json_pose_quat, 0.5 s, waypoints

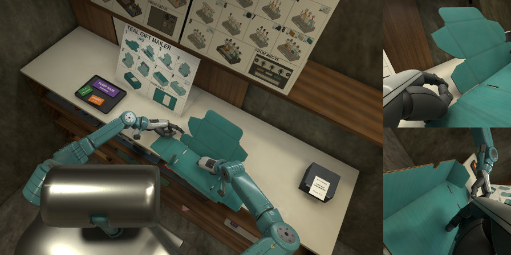R 506 -31 817, 29 1 -96, 0 100 1, 40, tips 12 8 124, 14 82 125, 6 43 73. L 550 195 795, 2 -58 -81, -86 41 -31, 0, tips 32 -78 94, 29 -110 121, 5 -40 64. Base. Camera 17 -193 1945, 47 25 -85, 53 -84 5
{"right": {"position": [0.506, -0.031, 0.817], "rotation": [0.147, 0.003, 0.989, 0.005], "gripper": 0.040, "thumb": [0.012, 0.008, 0.124], "index": [0.014, 0.082, 0.125], "middle": [0.006, 0.043, 0.073]}, "left": {"position": [0.550, 0.195, 0.795], "rotation": [0.143, 0.470, -0.829, 0.269], "gripper": 0.000, "thumb": [0.032, -0.078, 0.094], "index": [0.029, -0.110, 0.121], "middle": [0.005, -0.040, 0.064]}, "base": [0.000, 0.000, 0.000]}

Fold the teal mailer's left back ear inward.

{"right": {"position": [0.504, -0.033, 0.805], "rotation": [0.141, 0.003, 0.990, -0.002], "gripper": 0.047, "thumb": [0.015, 0.005, 0.124], "index": [0.015, 0.089, 0.125], "middle": [0.006, 0.044, 0.072]}, "left": {"position": [0.543, 0.162, 0.786], "rotation": [0.145, 0.476, -0.825, 0.269], "thumb": [0.033, -0.078, 0.094], "index": [0.030, -0.110, 0.122]}}
